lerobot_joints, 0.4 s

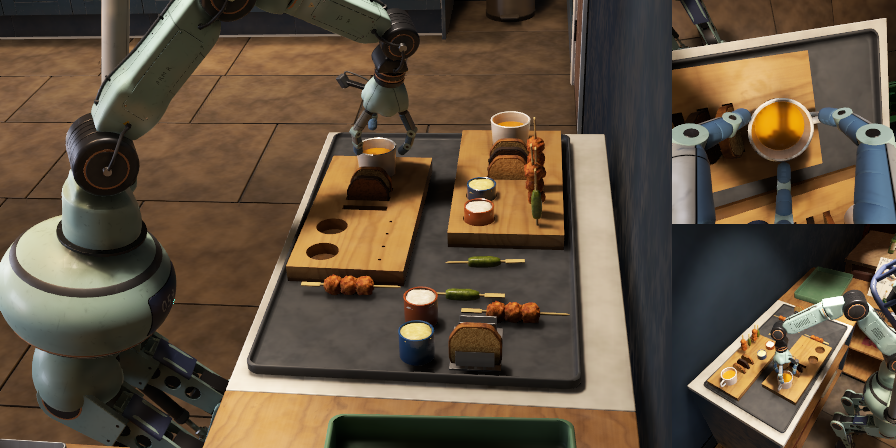R joints -28 27 85 11 65 -27, 417 299 911, -21 19 -96, 66 76 0, 86, tips 0 -50 146, 45 26 147, -45 26 147. Torso joints 179. Base. Camera 717 -1623 1837, -18 85 -50, 98 16 -7
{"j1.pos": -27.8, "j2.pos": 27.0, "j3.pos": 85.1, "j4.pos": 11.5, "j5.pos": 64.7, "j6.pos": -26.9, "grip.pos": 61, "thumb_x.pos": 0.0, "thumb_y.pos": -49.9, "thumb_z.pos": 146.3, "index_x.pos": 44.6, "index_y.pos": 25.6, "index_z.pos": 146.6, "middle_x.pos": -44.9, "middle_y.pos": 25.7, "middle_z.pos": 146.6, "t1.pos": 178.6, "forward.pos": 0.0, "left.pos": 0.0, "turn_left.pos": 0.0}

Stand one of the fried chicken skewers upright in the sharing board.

{"j1.pos": -21.5, "j2.pos": 25.2, "j3.pos": 81.6, "j4.pos": 8.8, "j5.pos": 69.8, "j6.pos": -35.2, "grip.pos": 46, "thumb_x.pos": 0.0, "thumb_y.pos": -41.9, "thumb_z.pos": 146.2, "index_x.pos": 34.3, "index_y.pos": 20.0, "index_z.pos": 146.1, "middle_x.pos": -34.5, "middle_y.pos": 20.1, "middle_z.pos": 146.1, "t1.pos": 178.6, "forward.pos": -0.2, "left.pos": -0.1, "turn_left.pos": 0.0}
